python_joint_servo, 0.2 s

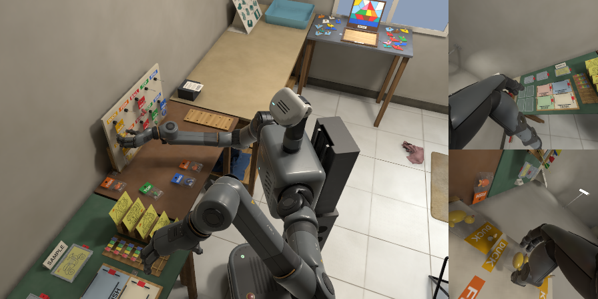R joints 9 33 6 81 -71 16 14, 699 -426 1006, 88 -48 1, 48 88 1, 54, tips 16 11 124, 27 81 125, 6 82 125, -16 81 121. L joints 57 98 -4 105 98 -103 31, 467 387 1355, 0 0 -100, -100 0 0, 96, tips 17 13 122, 29 -106 123, 6 -107 125, -18 -107 121. Torso joints 651. Base. Camera 414 777 2098, -11 -69 -71, -99 15 1
right.servo_j([0.153, 0.574, 0.106, 1.419, -1.246, 0.273, 0.242])
right.gripper.move(0.054)
right.move_thumb(0.016, 0.011, 0.124)
right.move_index(0.027, 0.081, 0.125)
right.move_middle(0.006, 0.082, 0.125)
right.move_ring(-0.016, 0.081, 0.121)
left.servo_j([1.001, 1.702, -0.068, 1.837, 1.717, -1.796, 0.532])
left.gripper.move(0.096)
left.move_thumb(0.017, 0.013, 0.122)
left.move_index(0.029, -0.106, 0.123)
left.move_middle(0.006, -0.107, 0.125)
left.move_ring(-0.018, -0.107, 0.121)
torso.move(0.651)
base.move(0.000, 0.000, 0.000)

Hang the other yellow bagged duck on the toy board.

right.gripper.move(0.039)
right.move_thumb(0.017, 0.019, 0.124)
right.move_index(0.027, 0.077, 0.124)
right.move_middle(0.006, 0.079, 0.124)
right.move_ring(-0.016, 0.079, 0.121)
